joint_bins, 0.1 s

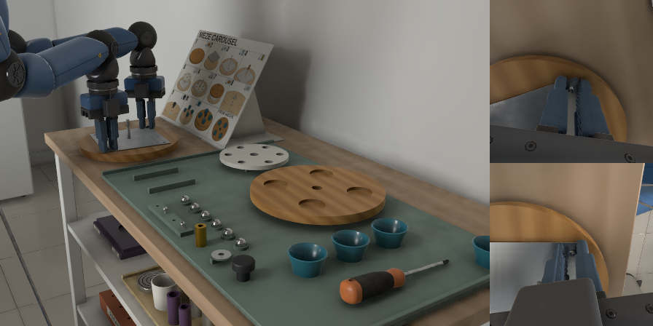R joints -51 14 83 0 -97 123, 357 131 35, 0 0 -100, -95 -31 0, 14. L joints 10 7 92 0 -99 -123, 475 282 35, 0 0 -100, 92 -40 0, 14. Torso joints 818. Base. Camera 235 -1126 429, 32 88 -34, 94 -34 0

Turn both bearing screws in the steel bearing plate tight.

128 128 128 128 128 84 38 128 128 128 128 128 172 38 128 128 128 128
